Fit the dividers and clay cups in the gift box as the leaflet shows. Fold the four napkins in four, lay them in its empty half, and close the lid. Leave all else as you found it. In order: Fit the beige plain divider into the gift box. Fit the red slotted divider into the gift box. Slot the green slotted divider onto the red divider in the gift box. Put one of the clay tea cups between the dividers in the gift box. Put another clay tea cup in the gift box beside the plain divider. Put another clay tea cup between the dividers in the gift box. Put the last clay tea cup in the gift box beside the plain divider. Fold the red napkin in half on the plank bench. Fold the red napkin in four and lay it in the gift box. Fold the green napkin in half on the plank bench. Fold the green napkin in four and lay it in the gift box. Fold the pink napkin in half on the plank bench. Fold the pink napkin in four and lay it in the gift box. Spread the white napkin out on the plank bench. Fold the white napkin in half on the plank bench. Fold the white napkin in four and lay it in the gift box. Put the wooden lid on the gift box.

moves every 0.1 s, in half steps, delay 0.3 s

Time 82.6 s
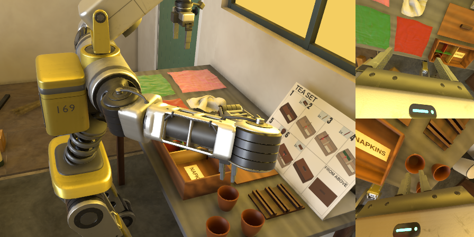C533 R553676433512599495591487461022e540596367 L512621573500600500537500407110e440561573

R514528465499500498500e480528474
R507530477499500498500e489526487
R502530486
R500522494
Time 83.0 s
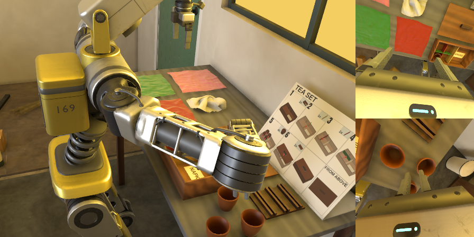C533 R560680420516598493590482461022e534599359 L512621573500600500537500407110e440561573

R499514498
R500506500
R500502500
hold
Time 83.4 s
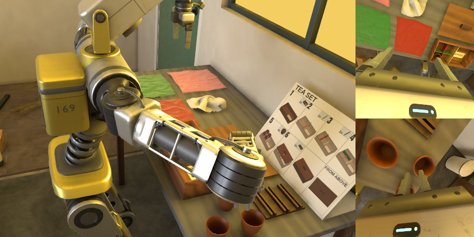C533 R561685417517598492590481461022e534602358 L513621573500600500537500407110e440561573

hold
R500504500
R500508500
R502512499
R502516499
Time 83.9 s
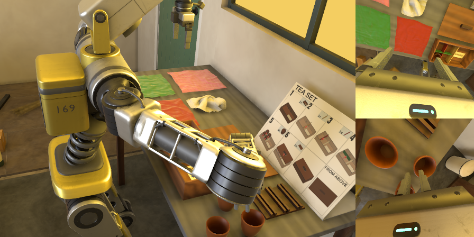C533 R561686417517598492590481461022e534602358 L513621573500600500537500407110e440561573

R502522499
R502524499
R502522499
R502518499501502498500
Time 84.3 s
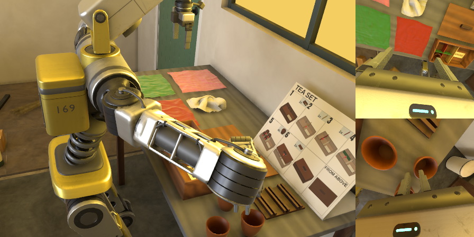C533 R561689417517598492590481461022e534603359 L513621573500600500537500407110e440561573

R502514499
R502508499e497512497
hold
hold
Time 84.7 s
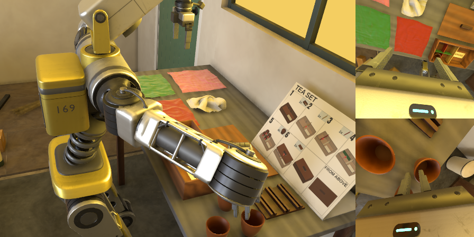C533 R561694417518598492590481461022e535604360 L513621573500600500537500407110e440561573

R500500500
hold
R500500500500500500495
hold
R500500500500500500495
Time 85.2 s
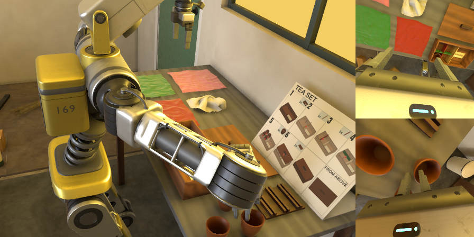C533 R562694417518598492590481461022e535606360 L512621573500600500537500407110e440562573

hold
R500500500500500500497
hold
R500500500500500500497
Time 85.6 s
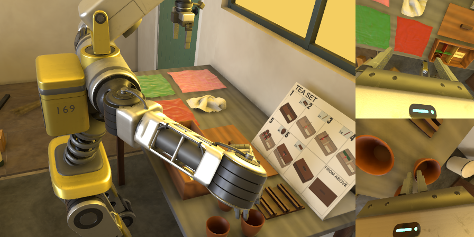C533 R562694417518598492590481461012e535606360 L513621573500600500537500407110e440562573

hold
hold
hold
R500496500500500500497
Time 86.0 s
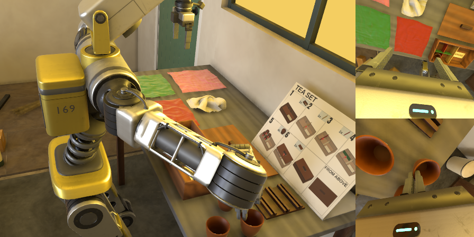C533 R562694417518598492590481461005e535606360 L512621573500600500537500407110e440562573

R500492500
R499484502
R499476502500500500505
R500470500
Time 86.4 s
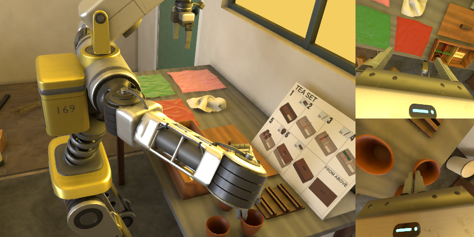C533 R562694417518598492590481461005e535606359 L513621573500600500537500407110e440562573

R500464500
R499458502
R496454505
R497450512
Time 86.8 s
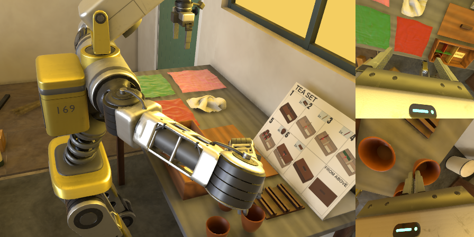C533 R562688417518598492590481461005e534605358 L513621573500600500537500407110e440562573

R496446515
R489450524
R484458535
R477472550
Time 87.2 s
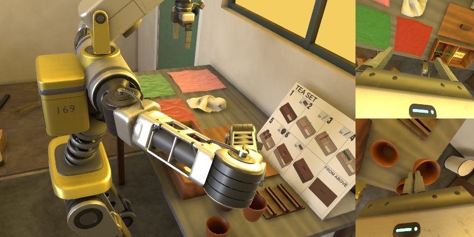C533 R561678418518598493590481460005e532602356 L513621573500600500537500407110e440562573

R474484563e540482549
R469494572e546482563
R468498576
R465500577
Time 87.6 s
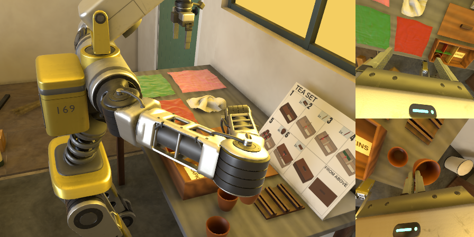C533 R557670427518598492590481461005e536599361 L512621573500600500537500407110e440562573

R465500577
R467500580
R467500580e527496587
R465498577e520496591
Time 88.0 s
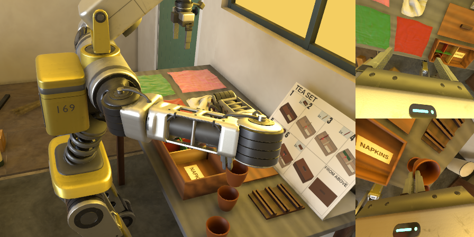C533 R550669444518598492590481461005e546597377 L513621573500600500537500407110e440561573

R465498577e514500589
R465500577e508504590
R467500578e502504586
R465498577
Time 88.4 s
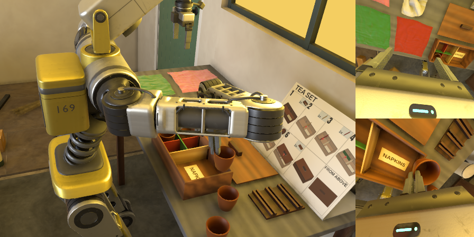C533 R542669461518598492590481461005e552596396 L513620573500600500537500407110e440561573

R465500579500498500500
R465500579
R467500578
R469502572
